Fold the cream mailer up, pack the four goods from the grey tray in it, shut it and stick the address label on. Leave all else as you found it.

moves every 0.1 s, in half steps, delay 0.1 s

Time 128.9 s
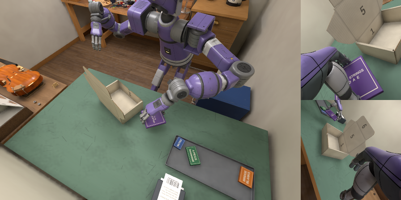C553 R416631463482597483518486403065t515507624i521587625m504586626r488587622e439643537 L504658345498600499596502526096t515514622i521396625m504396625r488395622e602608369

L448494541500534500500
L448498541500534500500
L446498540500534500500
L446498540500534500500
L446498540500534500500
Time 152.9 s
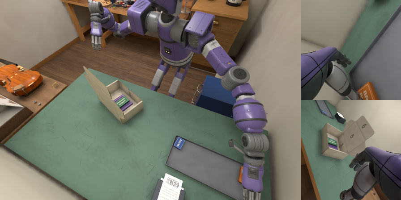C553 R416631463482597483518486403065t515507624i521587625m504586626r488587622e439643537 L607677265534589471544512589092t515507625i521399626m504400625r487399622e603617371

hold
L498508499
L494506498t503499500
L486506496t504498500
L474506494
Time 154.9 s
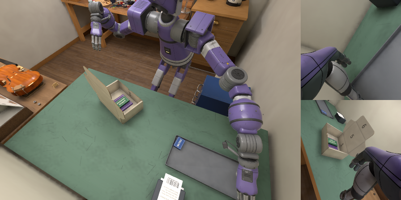C553 R416631463482597483518486403065t515507624i521587625m504586626r488587622e439643537 L599672262534589471544512589092t516506625i521400626m504400625r487399622e599615369

L538504529506506502500
L555504540509508504500
L560506544512508503500
L557506541510508502500
L543504533507506503500
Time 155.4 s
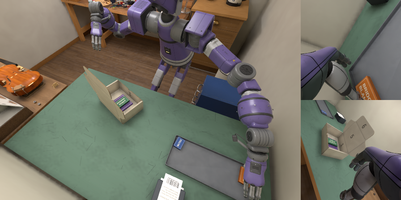C553 R416631463482597483518486403065t515507624i521587625m504586626r488587622e439643537 L610673271532592475548507587092t515507625i521400626m504400625r487399622e610614374

L526502520
hold
hold
hold
L496516498503496499500
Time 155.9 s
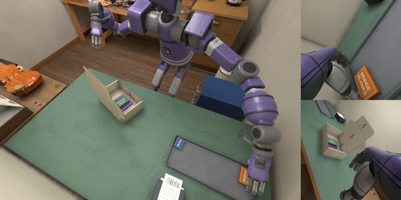C553 R416631463482597483518486403065t515507624i521587625m504586626r488587622e439643537 L614674274530593477550506586092t515506625i521400626m504400625r487399622e615613377

L494532500505492498500e481506488
L494536500505492498500
L498526499
L498524499
L501520498
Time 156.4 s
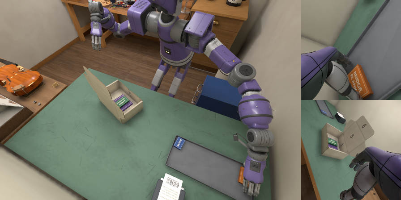C553 R416631463482597483518486403065t515507624i521587625m504586626r488587622e439643537 L613680274532593481546503589092t515507625i521400626m504400625r487399622e611615375

L499512497
hold
hold
Lt500495501i500502500m500502500
Lt500490502i500505501m500503500r500506500
Lt500485502i500507501m500505500
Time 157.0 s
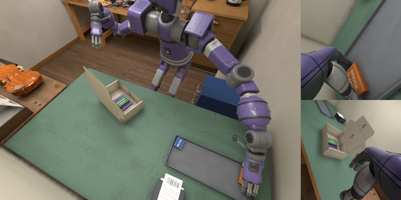C553 R416631463482597483518486403065t515507624i521587625m504586626r488587622e439643537 L613682274532593481546503589092t515507625i521400626m504400625r487399622e610616374

Lt501487502i500507501
Lt501489501m500503500r500503500
Lt502492500i500504500m500503500
Li500504500r500502500
Lt502494500m500502500r500502500
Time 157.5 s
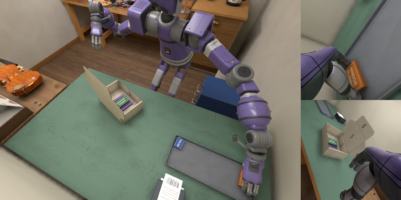C553 R416631463482597483518486403065t515507624i521587625m504586626r488587622e439643537 L613682274532593481546502589074t513495626i521407627m504406625r487406622e610616374

Lt502493500i500505500m500503500r500503500
Lt502492500i500505500
Lm500503500
Lt502491500i500505500m500503500r500502500
L500498500i500506500
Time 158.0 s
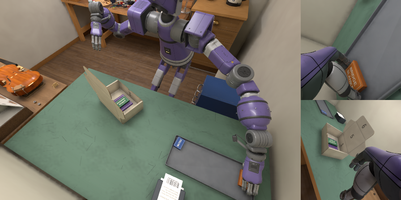C553 R416631463482597483518486403065t515507624i521587625m504586626r488587622e439643537 L613682274532593481546503589072t513494626i521408626m504407625r488409622e610616374

L500478500m500504500r500502500
L500456500t501491500
L491452505500504500500i500507501r500501500
L478464512500508500500t500490500r500501500
L445480529503518499500
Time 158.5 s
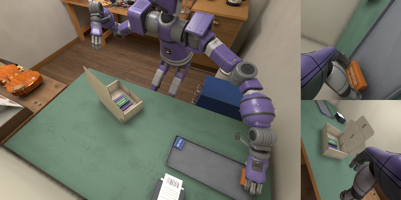C553 R416631463482597483518486403065t515507624i521587625m504586626r488587622e439643537 L613675274532593480547503588071t515494626i521409626m504408625r488411622e613613376

L415488543505526498500
L403490551507530499500
L404490553506532500500
L406490554504532500500
L403490555503532499500
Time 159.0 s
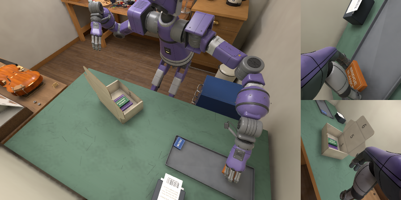C553 R416631463482597483518486403065t515507624i521587625m504586626r488587622e439643537 L593671284528593477565499576071t514494626i521409626m504408625r488412622e620609381

L405488556503532499500
L402486559502534501500
L400486562502534501500e502492501
L403486561502534501500t499490500e497492497
L405484562502532501500
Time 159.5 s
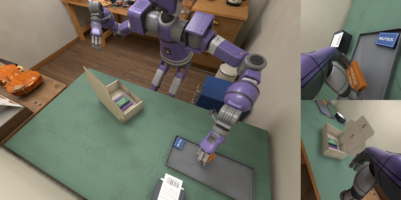C553 R416631463482597483518486403065t515507624i521587625m504586626r488587622e439643537 L567668299522593471585497553071t514494626i521409626m504408625r488412622e622607382

L406486565502534501500
L405486567501534503500
L408484565499534502500
L409484568499534502500
L409484566499532502500
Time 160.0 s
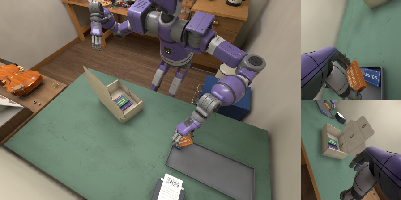C553 R416631463482597483518486403065t515507624i521587625m504586626r488587622e439643537 L542664316511593465597498525071t513494626i521409626m504408625r488412622e619607380

L411486569501532503500
L410484571501532503500e463502474
L410484571501532503500
L410484571499534502500
L412486571499534502500
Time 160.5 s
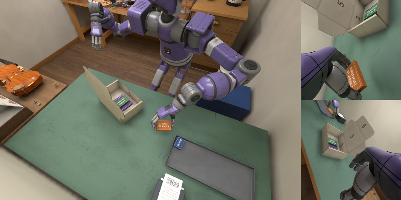C553 R416631463482597483518486403065t515507624i521587625m504586626r488587622e439643537 L518659334499593464600499496071t513494626i521409626m504408625r488412622e611609374

L414488570501532503500
L413490572501532503500
L411492573501532503500
L412494571501530503500e428508476
L411496573501532503500e418506479
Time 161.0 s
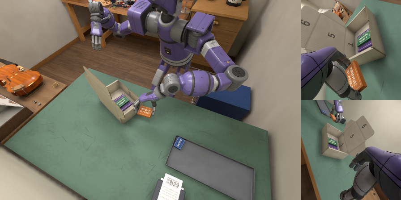C553 R416631463482597483518486403065t515507624i521587625m504586626r488587622e439643537 L494657353487593466594501467071t513494626i521409626m504408625r488412622e595613367

L411500573499532502500e412508483
L414504570499532502500e414512488
L413504572501532503500
L414506570501530503500
L421510565502528501500
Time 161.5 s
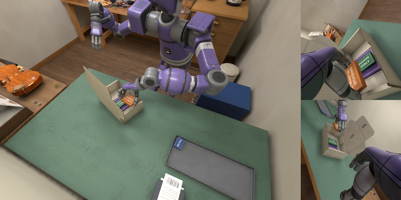C553 R416631463482597483518486403065t515507624i521587625m504586626r488587622e439643537 L470657372477593471581502441071t513494626i521409626m504408625r488412622e573615363

L437510552500524500500
L464506530499514502500
L486502512
hold
hold
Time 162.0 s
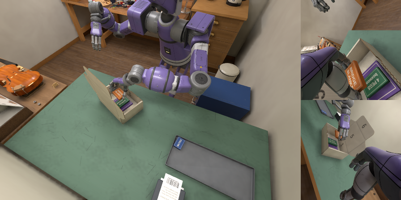C553 R416631463482597483518486403065t515507624i521587625m504586626r488587622e439643537 L457658383472593476570503429071t513494626i521409626m504408625r488412622e558618364

L499536497
L497570497e500528506
L498578499
L499562497
L500542500
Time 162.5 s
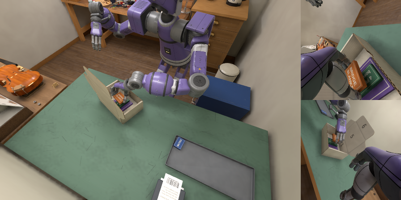C553 R416631463482597483518486403065t515507624i521587625m504586626r488587622e439643537 L456669383471593476570503429071t513494626i521409626m504408625r488412622e558623365

L500528500t501490499
L500514500
hold
Lt501489500i500508500m501505499r500502500
hold
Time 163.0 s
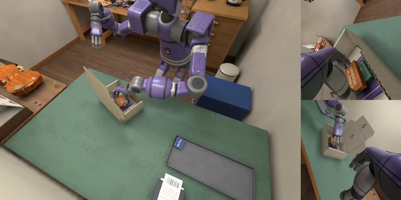C553 R416631463482597483518486403065t515507624i521587625m504586626r488587622e439643537 L456676383471593476570503429071t514494625i521409626m504408625r488412622e558626366

Lt501491500i500506500
Lt500496500i500501500m500501500r500499500
Lt499500500i500499500m499499501r500498500
Lt500501500i500498501m499498501r500497500
Lt500502500i500498500m499497500r500496500
Lt500502500i500497500m500497500r500496500
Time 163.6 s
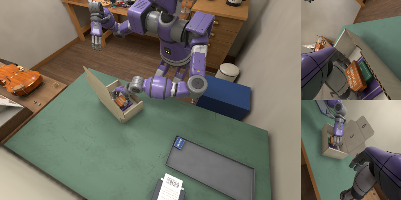C553 R416631463482597483518486403065t515507624i521587625m504586626r488587622e439643537 L456676383471593476570503429074t513496625i521408626m504407625r488412622e558626366

Lt500507500i500494500m500494500r500492500
Lt501513499i500488498m500490500r500487500
Lt501517496i500484494m500486497r500485498
Lt501518494i500479490m500484494r500481494
Lt501518491i500479487m500486492r500482491
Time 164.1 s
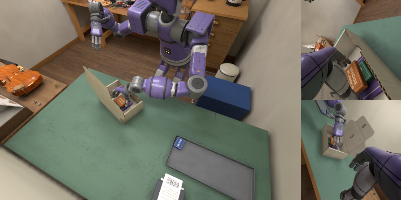C553 R416631463482597483518486403065t515507624i521587625m504586626r488587622e439643537 L456676383471593476570503429096t514508624i521396625m504396625r488397622e558626366

Lt500518490i500480485m500483489r500482489
Lt499516488i500487489m500484488r500484488
Lt500511490i500492492
Li500497497
Lr500498498
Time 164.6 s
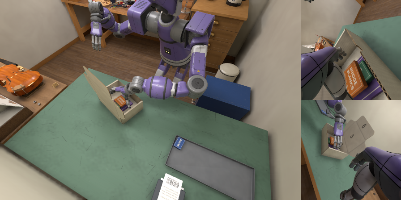C553 R416631463482597483518486403065t515507624i521587625m504586626r488587622e439643537 L456676383471593476570503429096t514533611i521372609m504373611r487373608e558626366

hold
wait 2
L500494500
L500486500
L500460500
L503438499
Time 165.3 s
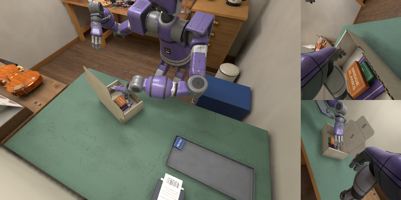C553 R416631463482597483518486403065t515507624i521587625m504586626r488587622e439643537 L456674383471593476570503429096t515536606i521370607m504370608r487369605e558625366

L507432494501500498500
L516444487502500496500
L545462465503498493500e537470489
L574478442505498489500e563472489
L589488431502496490500
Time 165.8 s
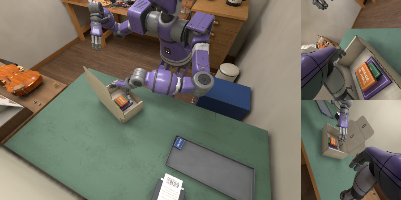C553 R416631463482597483518486403065t515507624i521587625m504586626r488587622e439643537 L463660378475594477571501430096t515536606i521370607m504370608r487369605e561618363

L588492430501496492500
L582494434500494494500
L584496429502494496500
L587500428502494496500e572492510
L589504427503494499500e568492513
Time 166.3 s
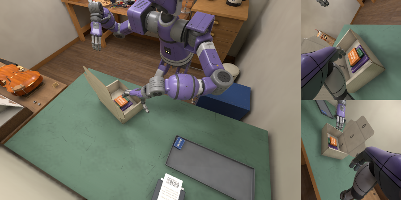C553 R416631463482597483518486403065t515507624i521587625m504586626r488587622e439643537 L486658360481595477574499432096t515536606i521370607m504370608r487369605e581615363

L587506428504494500500e563492515
L587510426507494499500e554496516
L589514427508494497500e542496513
L587514428510494498500
L587514428512496496500
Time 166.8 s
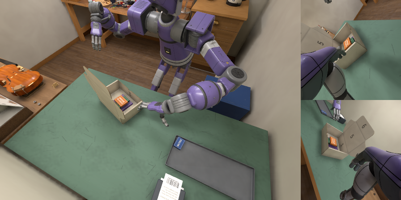C553 R416631463482597483518486403065t515507624i521587625m504586626r488587622e439643537 L509661341483597481577502436096t515536606i521370607m504370608r487369605e597614367

L588516430513496495500
L588516430513496495500
L588518430514498493500
L588518430513498490500e467494486
L589518431511498489500
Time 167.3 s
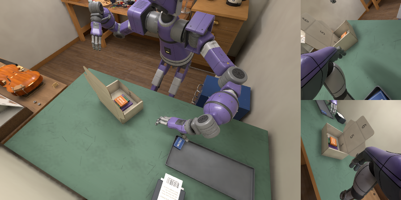C553 R416631463482597483518486403065t515507624i521587625m504586626r488587622e439643537 L533665323487599494579507439096t515536606i521370607m504370608r487369605e598615368

L590518436506496492500
L590520440499494493500
L581518447492492492500
L568516457491492490500
L539510475
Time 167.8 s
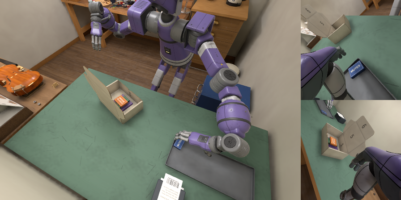C553 R416631463482597483518486403065t515507624i521587625m504586626r488587622e439643537 L556670308492600495582503443096t515536606i521370607m504370608r487369605e586614364

hold
L500500496
hold
hold
L503512503496492500500
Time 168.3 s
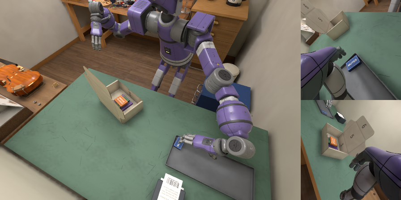C553 R416631463482597483518486403065t515507624i521587625m504586626r488587622e439643537 L559670305495600493583500444096t515536606i521370607m504370608r487369605e580613363

L505518509492484503500
L511520515490480504500
L507526520485474505500
L506534522482470506500
L505534519487476505500
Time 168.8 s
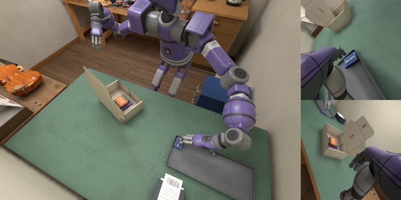C553 R416631463482597483518486403065t515507624i521587625m504586626r488587622e439643537 L561676308495598483591497459096t515536606i521370607m504370608r487369605e601616370

L502532510494488504500
L501530503
L500524500
L500516500
hold
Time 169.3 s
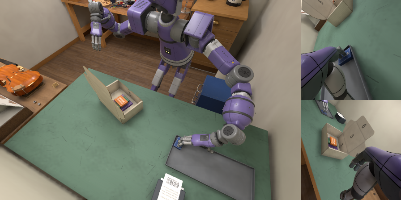C553 R416631463482597483518486403065t515507624i521587625m504586626r488587622e439643537 L561683310495597478594498467096t515536606i521370607m504370608r487369605e610618375

L506504496
L510504491
L518502484e490496494
L524502480m501501501
L523502481i500503502
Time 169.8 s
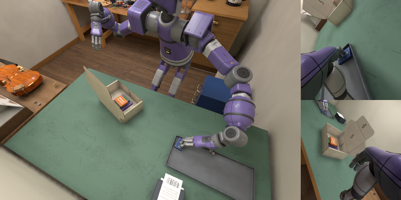C553 R416631463482597483518486403065t515507624i521587625m504586626r488587622e439643537 L564684308494597478594498467096t515536606i521369606m504369608r487369605e609618374

L514502488
L506496496
L501488498499498497500i500503502
L501468498
L500452500i501500500
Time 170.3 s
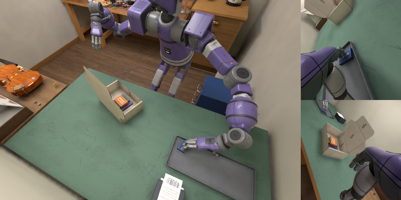C553 R416631463482597483518486403065t515507624i521587625m504586626r488587622e439643537 L566682306495597478595498467096t515536606i521372608m504370609r487369605e607618373

L500460500i500499499
hold
Li500499499
hold
Lt500498502i500502502m500503502r500502502
L497500503500502500500t500493507i500507507m500508507r500508507
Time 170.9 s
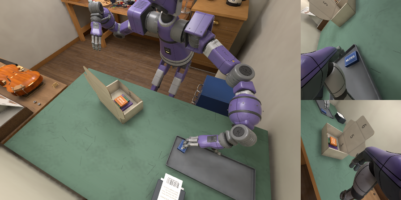C553 R416631463482597483518486403065t515507624i521587625m504586626r488587622e439643537 L566676305495597478595497468096t515536606i521371607m504370609r487369605e609615374

L492500503500504500500t500488510i500511510m500512510r500512510
L490500504501506503500i500512509m500512509r500513509
L488500504501506503500t500492505i500514509m500513508r500513509
L485500505501508503500t500495503i500514508m499513507r500512508
L482500506499508502500t500496502i500512506m499512505r500511506
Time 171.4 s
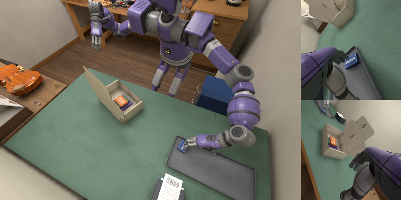C553 R416631463482597483518486403065t515507624i521587625m504586626r488587622e439643537 L564676306493597479593499464096t515524616i521384618m505384620r487384616e608615373

L482500506501508503500t500496502i500512504m500511503r500513503
L482502506501508503500t500495503i500510502m500511501r500513501
L481500505501508503500t500492504i500508501m500512500r500511500
L480500507501510503500t500492504i500510500m500512500r500511500
L479500509501510503500t500489503i500513500m500512500r500511500
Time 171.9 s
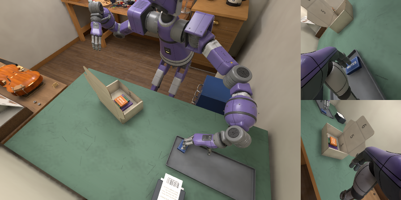C553 R416631463482597483518486403065t515507624i521587625m504586626r488587622e439643537 L559676308490597480590501457096t515516621i521402625m504403625r488403622e606616372

L480500507500510504500t500490502i500512500m500505500r500510500
L480500507500510504500t500491501i500506500m500505500r500504500
L480500507501510503500t500490500i500503500m500504500r500503500
L480500507501508503500t500487500
L482500506501508503500t500491500m500500501
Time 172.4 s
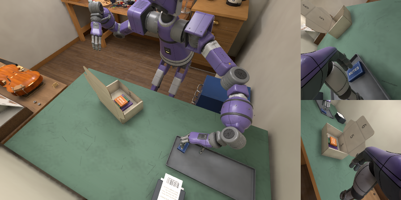C553 R416631463482597483518486403065t515507624i521587625m504586626r488587622e439643537 L554676310485597481586504449071t515501624i521416625m504415625r488415622e603618371

L482502506501508503500t500496500i500503500m500502500
L483502504501508503500t500499500i500500501m500501500
L485500505502506501500t500497500i500501500
L488500504502506501500t500491500i500503500m500502500
L490500504t500499500i500500499m500499500
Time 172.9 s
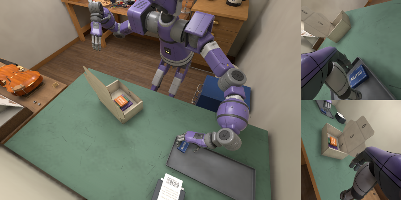C553 R416631463482597483518486403065t515507624i521587625m504586626r488587622e439643537 L549676311482597484582506444060t515492624i521417626m504417625r488416622e599619370

L492500503499504502500t500499500i500498500m500499500
Lt500502500
hold
hold
L497516501e496498498
